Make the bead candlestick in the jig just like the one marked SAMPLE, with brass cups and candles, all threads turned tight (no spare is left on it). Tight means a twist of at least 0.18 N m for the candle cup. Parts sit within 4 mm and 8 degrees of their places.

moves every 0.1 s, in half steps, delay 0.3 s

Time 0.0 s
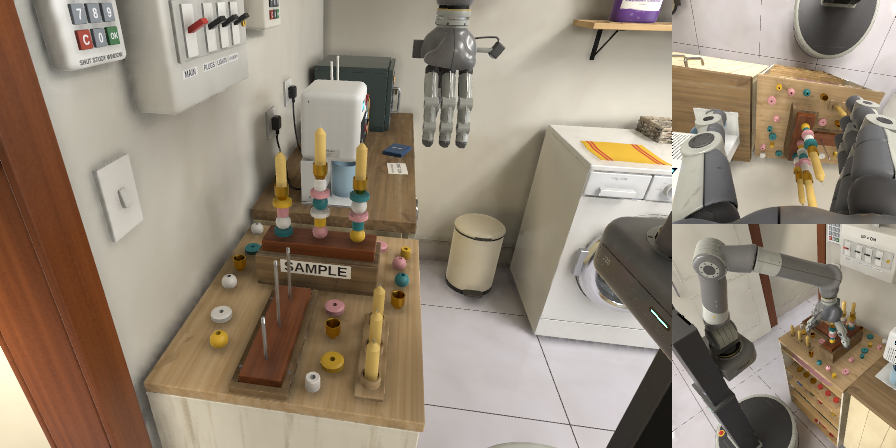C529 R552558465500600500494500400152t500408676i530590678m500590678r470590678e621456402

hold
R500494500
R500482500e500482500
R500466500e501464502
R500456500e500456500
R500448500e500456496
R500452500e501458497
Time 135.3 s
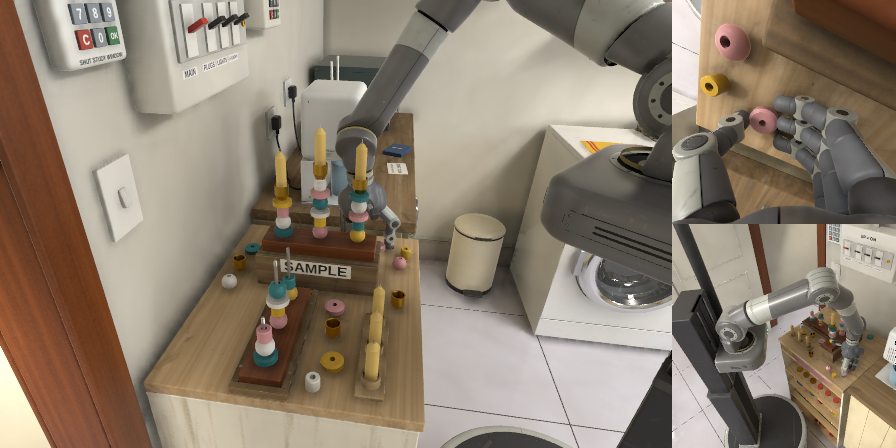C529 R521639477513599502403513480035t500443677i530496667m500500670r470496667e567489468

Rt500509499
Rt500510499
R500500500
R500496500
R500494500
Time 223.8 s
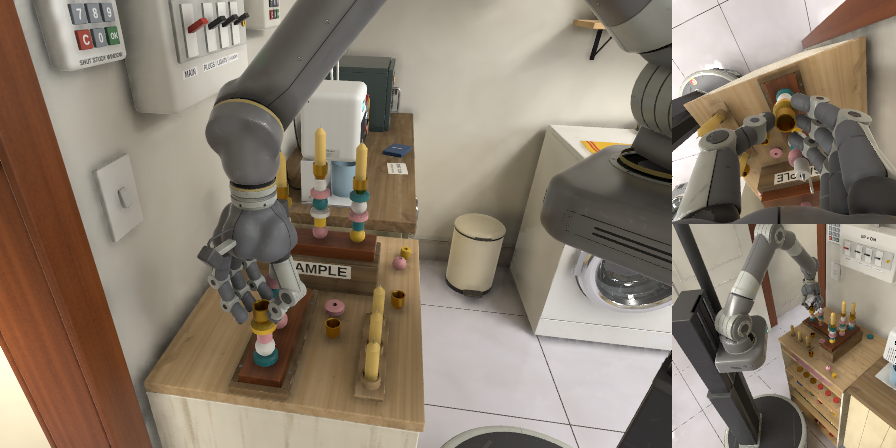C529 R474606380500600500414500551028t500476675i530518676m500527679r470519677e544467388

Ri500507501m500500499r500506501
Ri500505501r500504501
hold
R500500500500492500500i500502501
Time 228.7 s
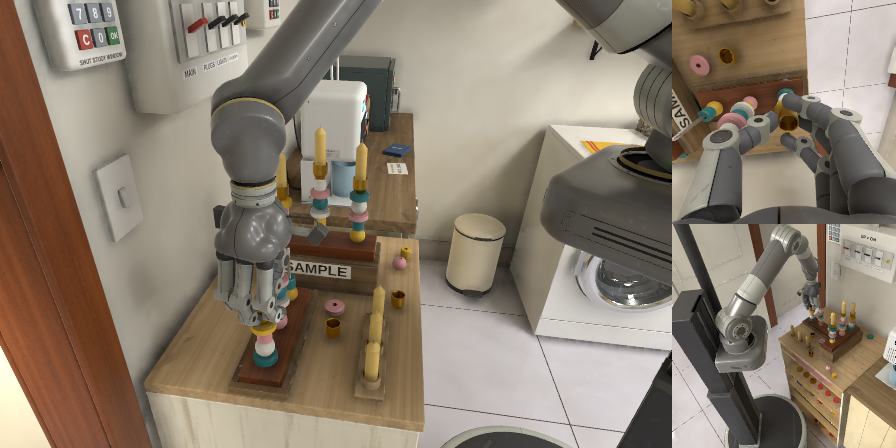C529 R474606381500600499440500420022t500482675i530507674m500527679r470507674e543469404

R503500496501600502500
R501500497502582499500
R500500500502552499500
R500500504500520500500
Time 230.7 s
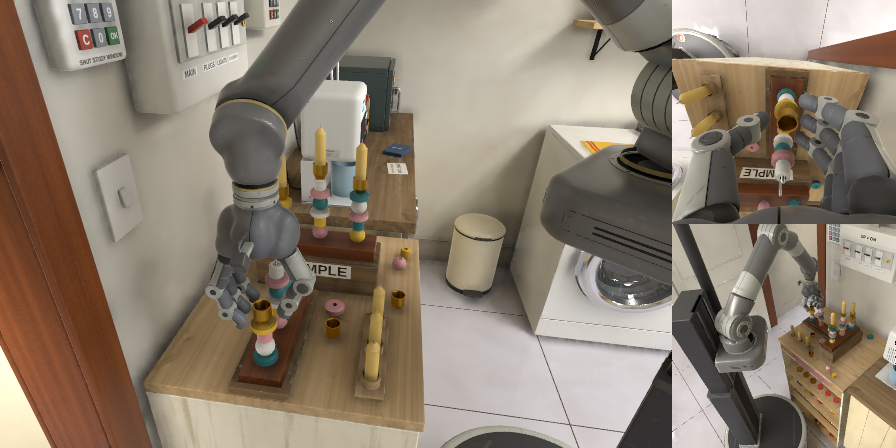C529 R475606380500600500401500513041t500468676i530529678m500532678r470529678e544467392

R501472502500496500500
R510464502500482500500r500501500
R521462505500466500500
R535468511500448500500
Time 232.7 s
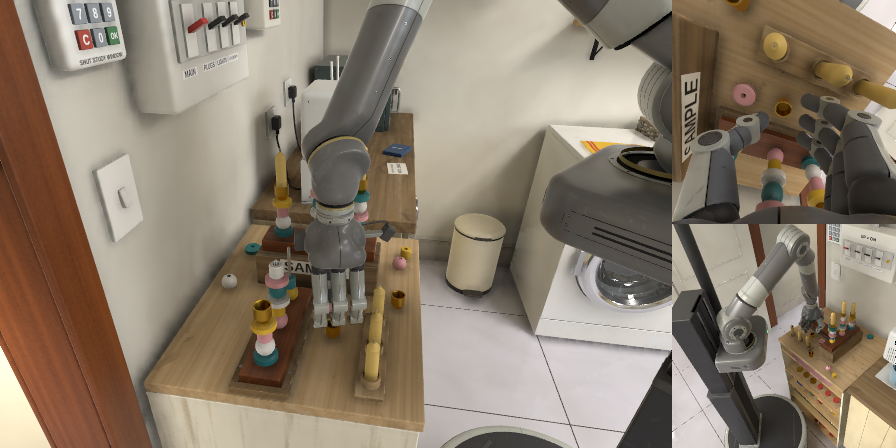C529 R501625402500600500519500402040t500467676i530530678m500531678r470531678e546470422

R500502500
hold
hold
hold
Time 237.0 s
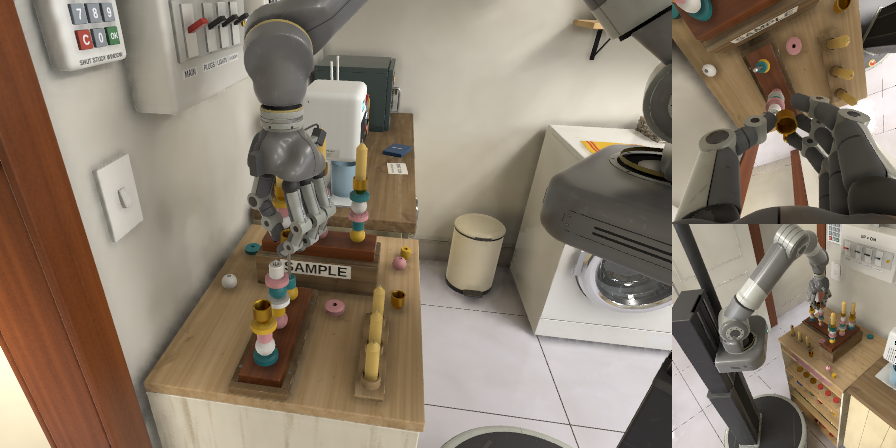C529 R480586401502600499588498452024t500478675i530517677m500525679r470516676e556463430

R498502501
hold
hold
hold
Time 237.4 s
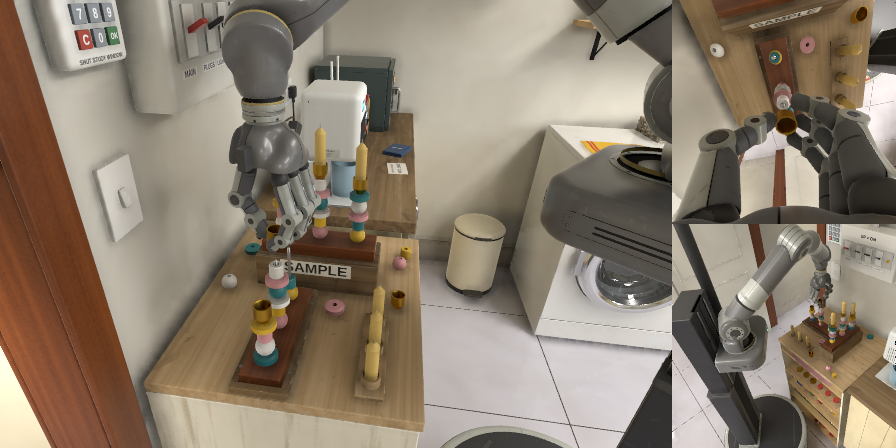C529 R477585400502600499592498460024t500478675i530517677m500525679r470516676e555464430

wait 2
R500506500
R498516501499500498500
R496522502499500494500t500506499m500489497r500499500
R497524504499500494500
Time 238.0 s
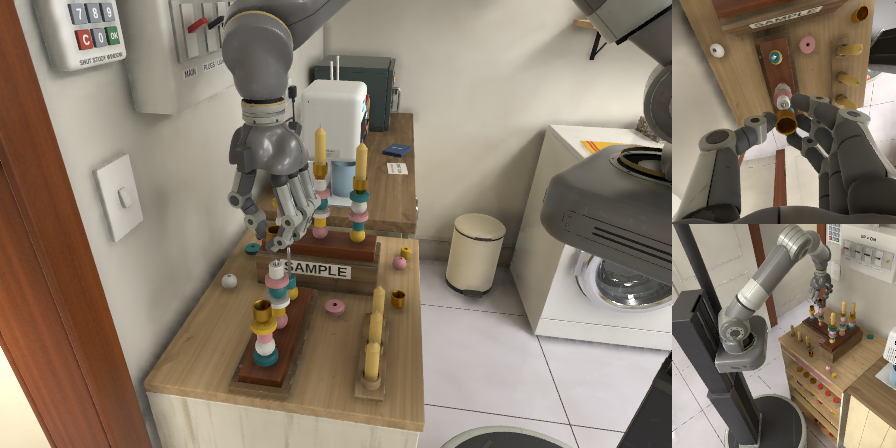C529 R477586400502600499592498460024t500478675i530517677m500525679r470516676e554464430

R500524500
R500518500
R500514500500500500500
R500510500t500506498i500499500
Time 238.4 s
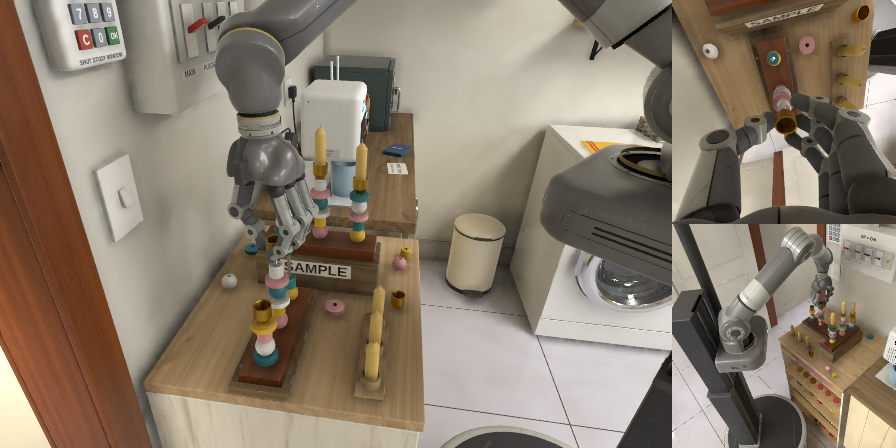C529 R476591401506600499591494460024t500477675i530517677m500525679r470515676e551469431

R501506502t500505498m500490497
Rt500504499i500500501m500491497
Rt500503499i500501500r500501500
hold
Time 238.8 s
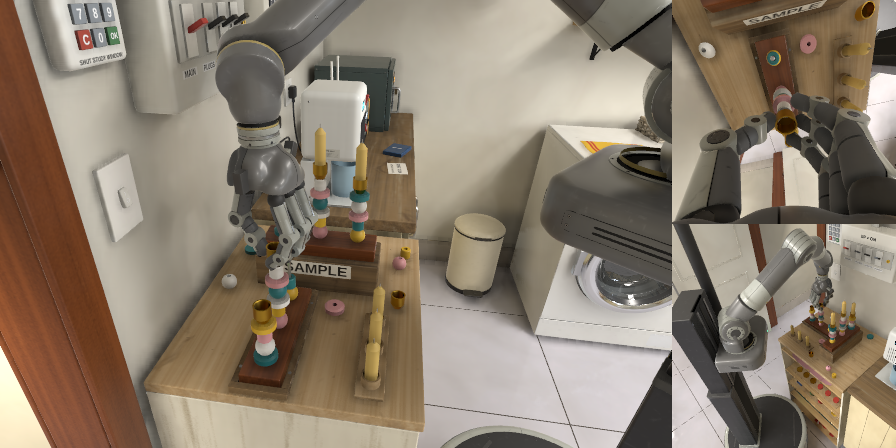C529 R476593401506600498591494460024t500478675i530516677m500525679r470515676e550470431

Rr500501501
Rt500504499m500490497
R500502500500504500500t500506498i500499500m500489497r500499500
R501502502500530500500
R502502504500560500500
R502502504500582500500t500505499
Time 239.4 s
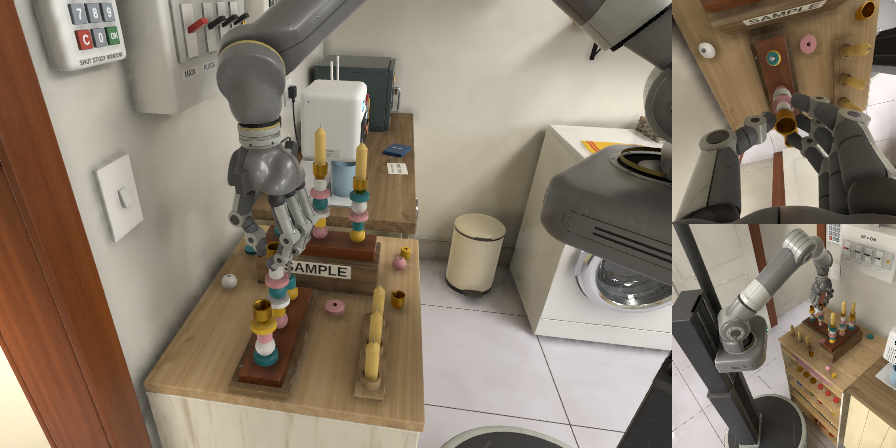C529 R476593401505600498591494459024t500477675i530517677m500524678r470516677e550470431

R504500503500596500500
R504500503500602500500m500491497
R503502501500602500500t500504499i500501500r500501500
R503502501500600500500t500503499
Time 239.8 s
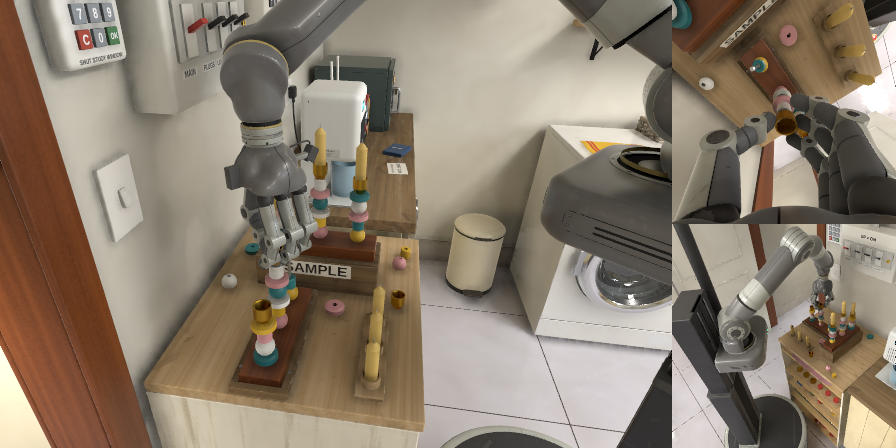C529 R477593401504600496553494415024t500478675i530516677m500524678r470515677e551467428

R504500500500600500500m500492498
R504500500500602500500
R503502501498602501500m500490497
R504500500498602501500t500504499
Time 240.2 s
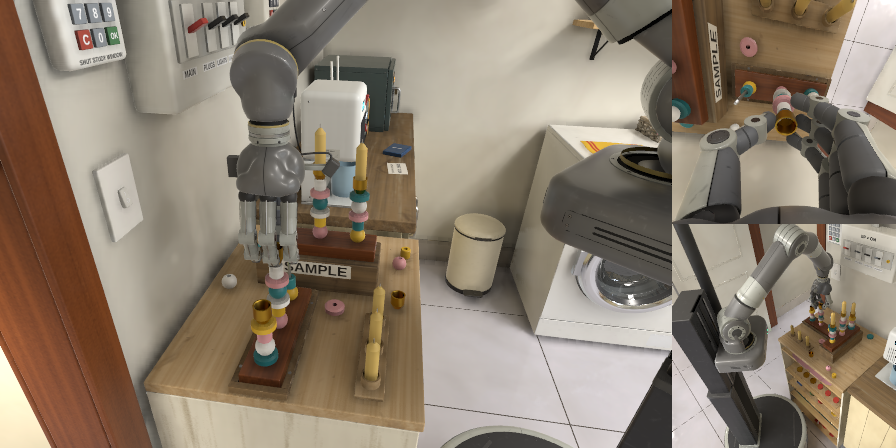C529 R477593401500600494477494403024t500478676i530517677m500525678r470516677e553462422

R504500498500602500500m500489497
R502502499500600500500r500499500
R502502499500602500500
R502500499500602500500m500490497
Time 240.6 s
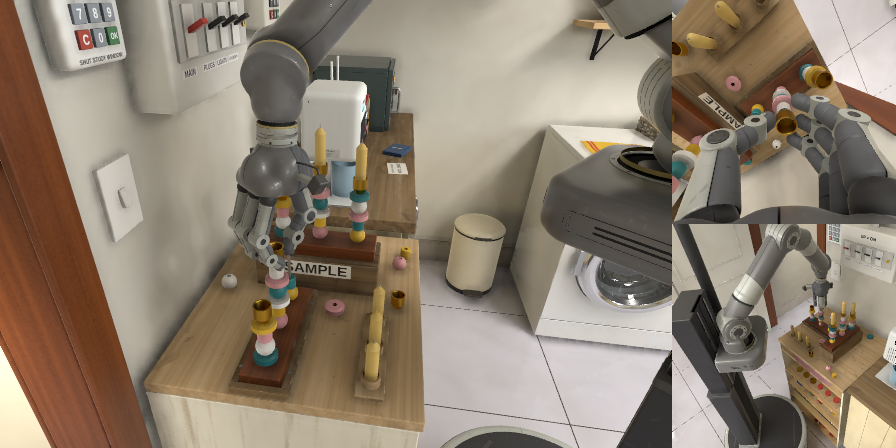C529 R478593400495600496415493448024t500478675i530517677m500525678r470516677e554458414

R501500497500602500500m500491498
R501502497500602500500r500501500
R501502497500602500500t500503499
R499500498499604498500
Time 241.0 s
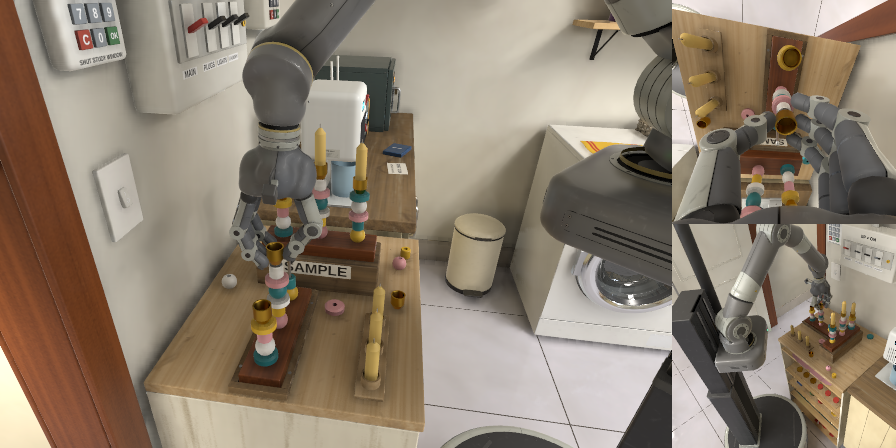C529 R477593400493600500403493525024t500478676i530517677m500525678r470515677e554456403

R499502498499606498500
R497502499502606499500m500491497
R497500499502606499500t500504499m500491497
R497502499500606500500t500505499e489518447
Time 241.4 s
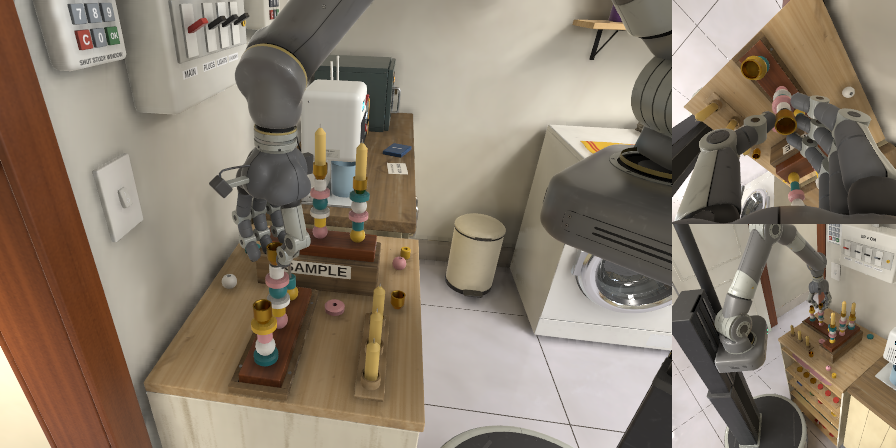C529 R477593400496600504452495587024t500477676i530517677m500524679r470516677e553458392

R498502501500606500500m500491497r500499500
R498500501503606501500
R498500501502606499500
R498500501500606500500
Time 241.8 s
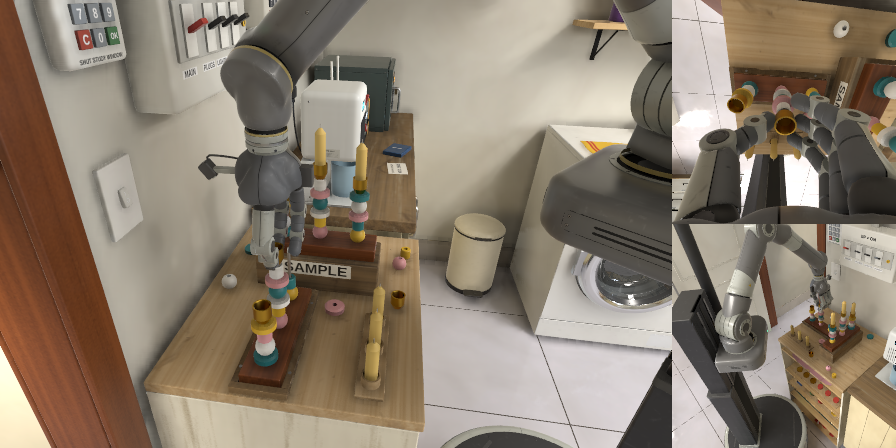C529 R477593400501600505532495594024t500477676i530517677m500524678r470516677e550461381

R499502503500606500500t500504499m500492498r500501500
R499500503500600500500
R499500503500584500500t500503499i500501500m500493498
R499502503500562500500
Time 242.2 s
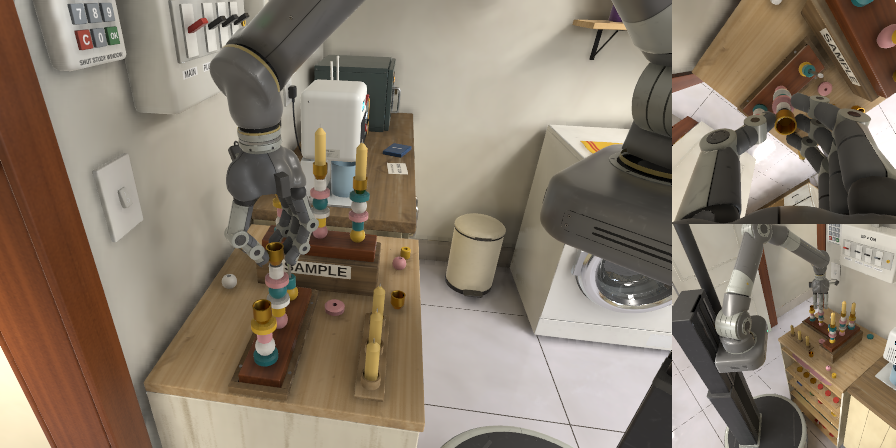C529 R476593400505600503595494531024t500477676i530517677m500524678r470515677e548466372

R499500503500530500500
R500500500m500491497
hold
hold
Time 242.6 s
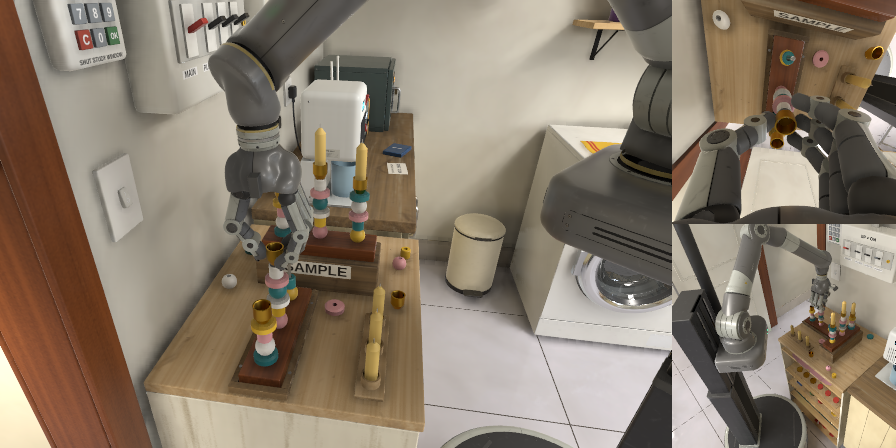C529 R476593400506600500600494494024t500477676i530518677m500524679r470516677e547469369

Rt500502499m500495498
Rt500501500m500499500
Rt500499500i500501500m500501500r500501500
Rt500497500i500503500m500502500r500503500
Rt500496500i500505500m500503500r500505500
Rt500493500i500507501m500506500r500509501
Ri500507501m500505500r500509501
Ri500506501m500501500r500507501
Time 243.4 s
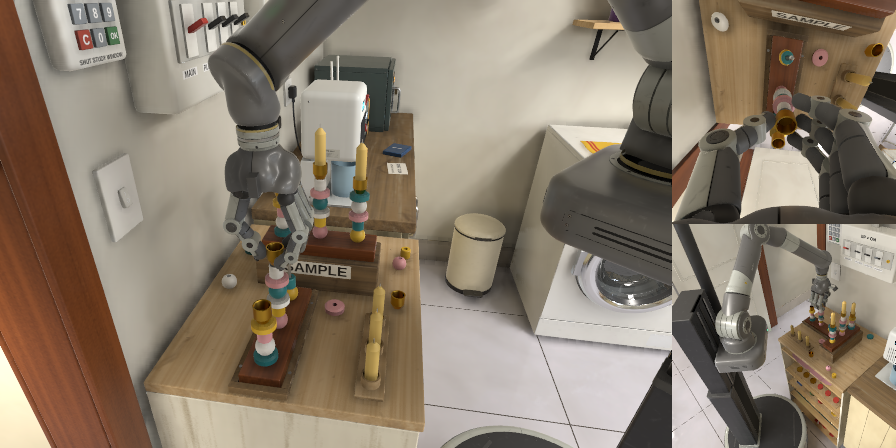C529 R476594400506600500600494494029t500475676i530520677m500527679r470518677e547469369

hold
Rm500498499r500503500
R500500500500490500500
R502502499501462502500r500501500
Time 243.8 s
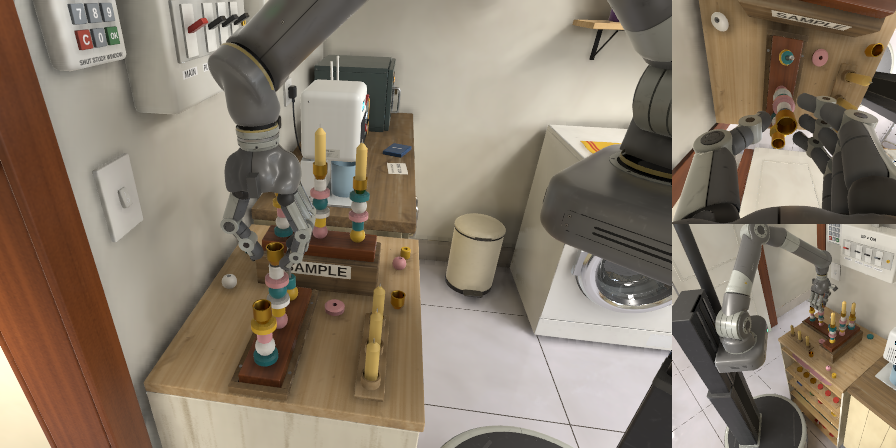C529 R476594400506600500600494494038t500469676i530527678m500530679r470527678e547469369

R502502499501434502500
R503500501499412503500
R502500499498400501500
R502500499498396501500
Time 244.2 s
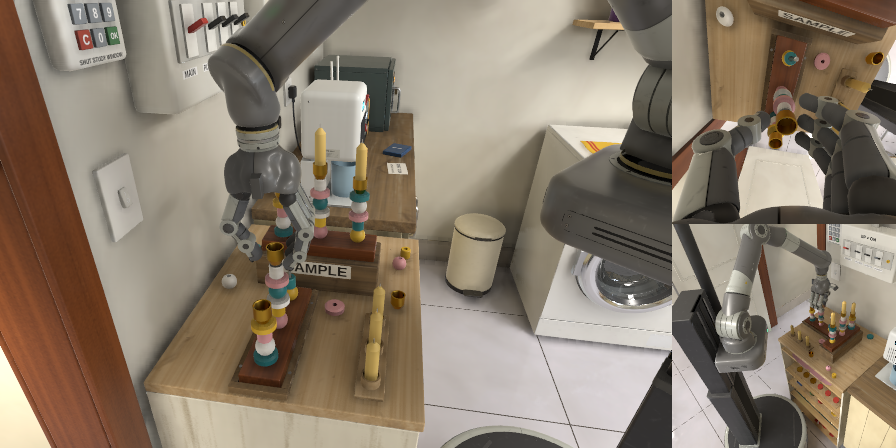C529 R476594400505600502599495515036t500469676i530528678m500529678r470528678e548467371

R502500499498394501500
R504500498498394501500
R504500500498396501500
R503500501497396499500
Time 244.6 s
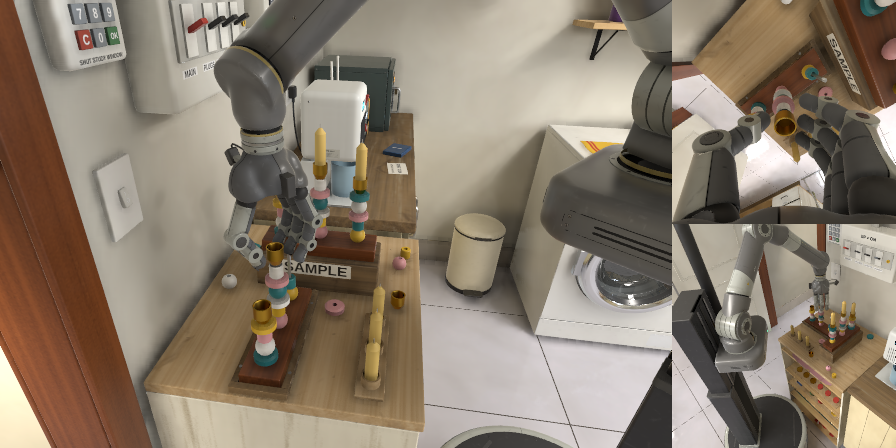C529 R476594400501600504551496586037t500469676i530528678m500529678r470528678e550462379

R503502501497396499500
R503502501497396499500
R503500501496396497500
R501500502498394496500
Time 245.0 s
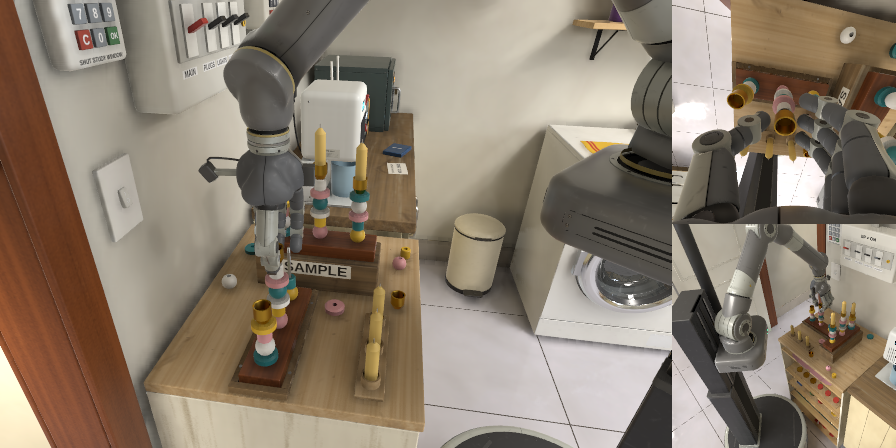C529 R477595400499600502472497596037t500469676i530528678m500529678r470528678e551459389

R501502502499394498500
R503502501499396498500
R502500504499396498500
R500500504499396498500
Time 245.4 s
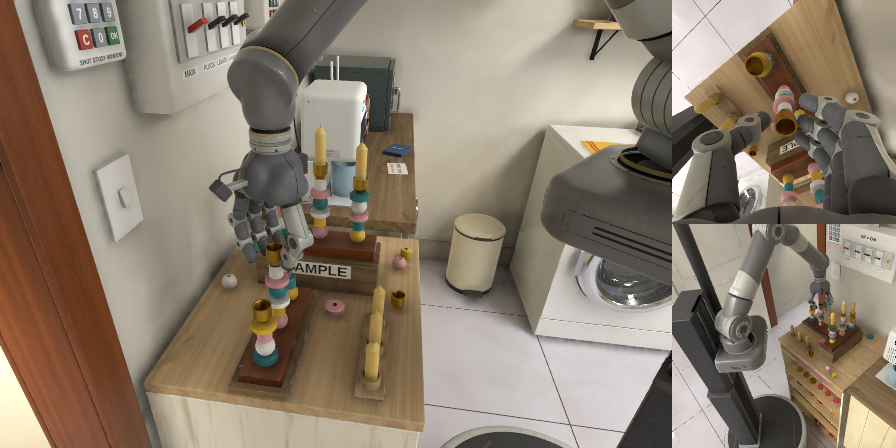C529 R477595400499600501416499554037t500469676i530528678m500529678r470528678e551459399

R499500503500396500500
R498500501500396500500
R500498500500396500500
R501500502500396500500
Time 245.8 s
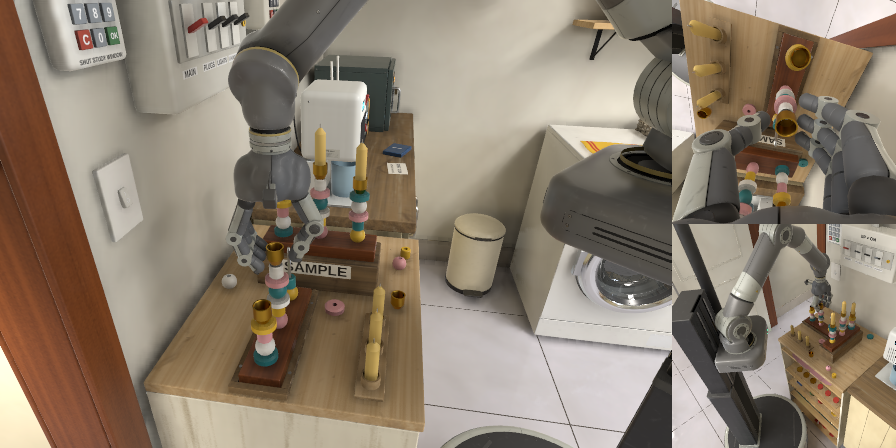C529 R477595401500600500403500475037t500469676i530528678m500529678r470528678e551460408

R499500503500394500500
R498500501500394500500
R498500501500396500500
R498500501500396500500
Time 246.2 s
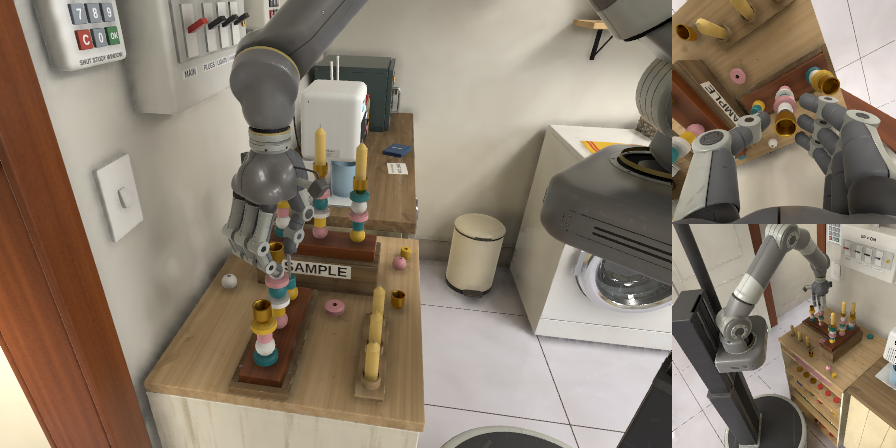C529 R477595401500600500452500412037t500469676i530528678m500529678r470528678e551462416

R497500499500396500500
R499500498500394500500
R499500498500400500500
R500500500500416500500
